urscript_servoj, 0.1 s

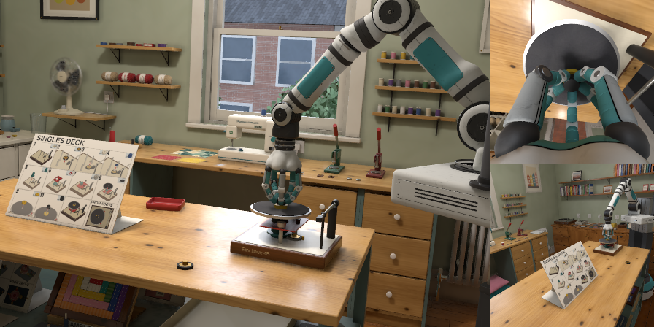R joints -17 37 102 0 41 -152, 575 162 155, -1 0 -100, -98 18 1, 23, tips 0 -20 146, 18 -6 146, 11 15 145, -12 16 146, -19 -7 146. Torso joints 781. Base. Camera -570 1277 538, 75 -63 -17, -64 -77 5
servoj([-0.3039, 0.6462, 1.7767, -0.0006, 0.7229, -2.6609])
rq_move(218)
set_thumb([0.000, -0.020, 0.146])
set_index([0.018, -0.006, 0.146])
set_middle([0.011, 0.015, 0.145])
set_ring([-0.012, 0.016, 0.146])
set_little([-0.019, -0.007, 0.146])
set_torso([0.781])
set_base([0.000, 0.000, 0.0000])

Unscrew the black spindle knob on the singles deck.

servoj([-0.3038, 0.6430, 1.7773, 0.0004, 0.7244, -2.6604])
rq_move(217)
set_thumb([0.000, -0.021, 0.146])
set_index([0.019, -0.006, 0.146])
set_middle([0.011, 0.016, 0.145])
set_ring([-0.012, 0.017, 0.146])
set_little([-0.020, -0.007, 0.146])
set_base([0.000, 0.000, 0.0002])
